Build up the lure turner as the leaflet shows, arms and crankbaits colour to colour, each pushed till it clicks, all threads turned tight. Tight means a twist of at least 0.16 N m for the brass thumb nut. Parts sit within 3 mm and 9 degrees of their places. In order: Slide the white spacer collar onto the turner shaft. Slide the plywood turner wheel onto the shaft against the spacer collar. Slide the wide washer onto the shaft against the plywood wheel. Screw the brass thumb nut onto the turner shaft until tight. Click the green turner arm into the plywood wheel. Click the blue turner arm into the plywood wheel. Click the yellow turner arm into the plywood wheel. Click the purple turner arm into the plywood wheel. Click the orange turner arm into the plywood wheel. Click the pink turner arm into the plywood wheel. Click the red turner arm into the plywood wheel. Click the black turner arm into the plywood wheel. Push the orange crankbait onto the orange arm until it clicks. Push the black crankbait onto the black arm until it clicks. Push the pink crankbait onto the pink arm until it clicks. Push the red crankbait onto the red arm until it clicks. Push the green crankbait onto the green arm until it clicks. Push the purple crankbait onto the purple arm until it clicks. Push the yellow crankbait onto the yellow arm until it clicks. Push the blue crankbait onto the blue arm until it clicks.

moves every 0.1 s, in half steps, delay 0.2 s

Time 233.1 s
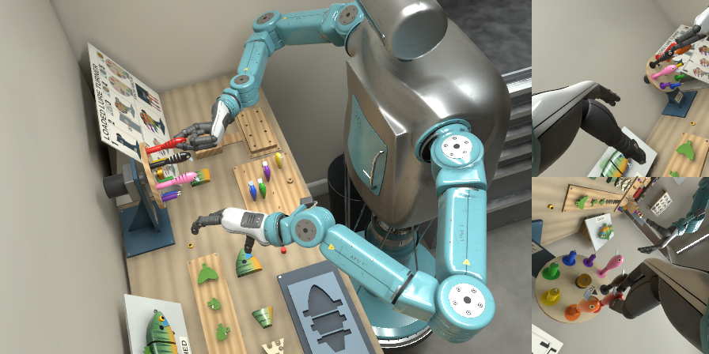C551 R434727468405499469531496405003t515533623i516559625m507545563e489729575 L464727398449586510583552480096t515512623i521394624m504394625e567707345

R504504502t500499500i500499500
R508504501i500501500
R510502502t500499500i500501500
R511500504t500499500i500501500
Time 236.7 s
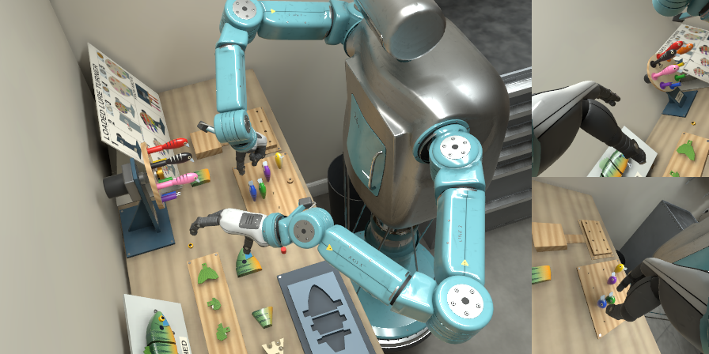C551 R474756469484598490557518580019t515523625i515571626m506544574e475682517 L463727398450586510583551480096t515512623i521394624m504394625e567707345

R517540499513476484500
R517538502510482487500
R517532505505486491500
R513524503503492495500
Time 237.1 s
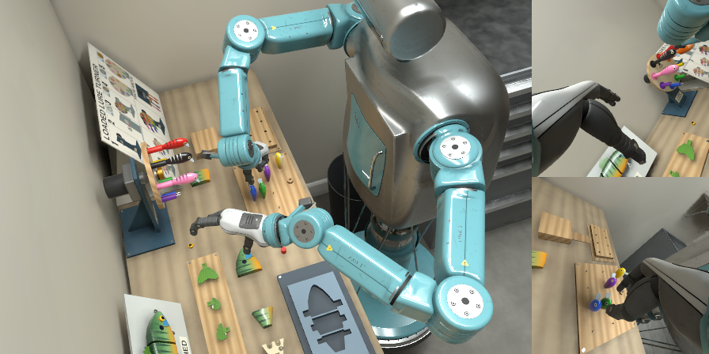C551 R478764469497600498543503590019t515523625i515571626m506544574e475690509 L463727398450586510583551480096t515512623i521394624m504394625e567707345

R507514502502496496500
R503508500
hold
R500500500
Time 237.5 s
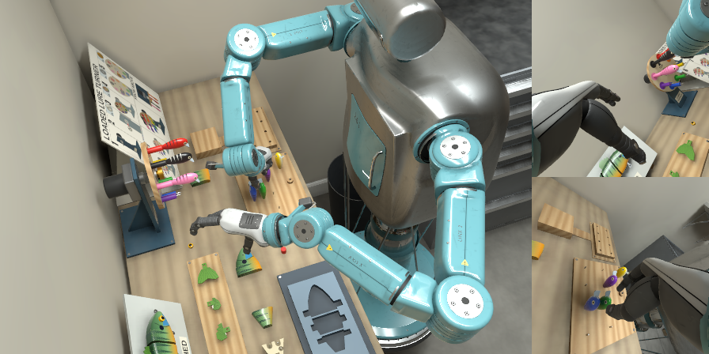C551 R480768469501600500539500592019t515523625i515571626m506544574e475693508 L463727398450586510583551480096t515512623i521394624m504394625e567707346

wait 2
R500514500501498502500e504498492
R500528500e502512490
R502536499e502518490
R500536500e501522494
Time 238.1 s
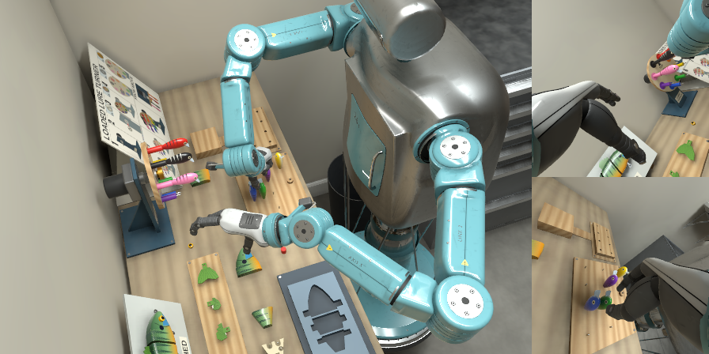C551 R480770469500600500538500592019t515523625i515571626m506544574e476694507 L463727398450586510583551480096t515512623i521394624m504394625e567707346

R500528500
R503520500
R500510500
hold
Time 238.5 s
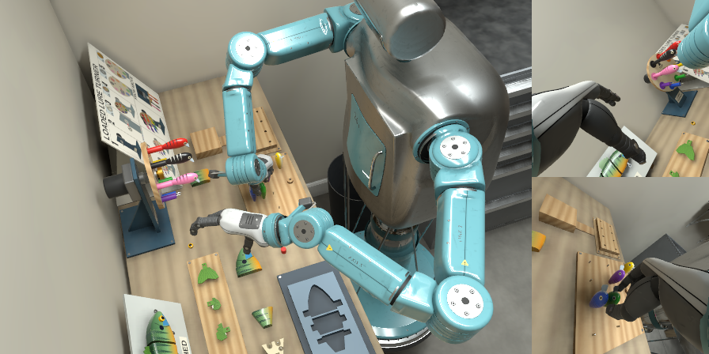C551 R480776469500600501538499592019t515523625i515571626m506544574e476697506 L463727398450586510583551480096t515512623i521394624m504394625e567707345

R500502500
hold
R500500500
Rt500506500i500493500
